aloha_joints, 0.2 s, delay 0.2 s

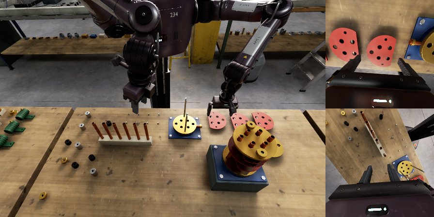R joints 144 22 -141 102 -69 46 105, 465 -208 334, -13 -13 -98, -71 70 0, 44. L joints 98 41 -126 107 -62 0 -47, 416 206 70, -6 2 -100, -34 -94 0, 110. Torso joints 840. Base. Camera 855 -224 736, -65 16 -75, 29 96 -4
[1.713, 0.715, -2.199, 1.861, -1.078, 0.000, -0.816, 1.00, 2.511, 0.390, -2.464, 1.779, -1.208, 0.801, 1.833, 0.40, 0.840, 0.000, 0.000, 0.000]

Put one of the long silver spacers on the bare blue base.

[1.712, 0.715, -2.199, 1.862, -1.077, -0.002, -0.815, 1.00, 2.310, 0.432, -2.525, 1.677, -1.237, 0.535, 1.293, 0.40, 0.841, 0.000, 0.000, 0.000]
